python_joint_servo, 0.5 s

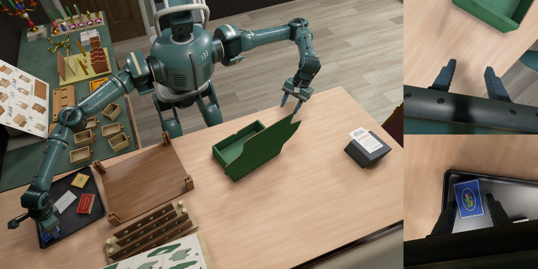R joints 90 69 -108 38 94 -64 34, 450 -740 21, 14 -27 -95, -89 -46 0, 53. L joints 113 80 -103 113 105 -85 -33, 399 337 142, 10 -22 -97, -92 -40 0, 52. Torso joints 323. Base. Camera 913 -260 968, -54 19 -82, 40 92 -5
right.servo_j([1.570, 1.197, -1.883, 0.661, 1.646, -1.119, 0.587])
right.gripper.move(0.053)
left.servo_j([1.978, 1.397, -1.803, 1.978, 1.834, -1.486, -0.577])
left.gripper.move(0.052)
torso.move(0.323)
base.move(0.000, 0.000, 0.000)

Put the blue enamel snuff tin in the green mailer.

right.servo_j([1.566, 1.196, -1.881, 0.660, 1.647, -1.116, 0.587])
right.gripper.move(0.036)
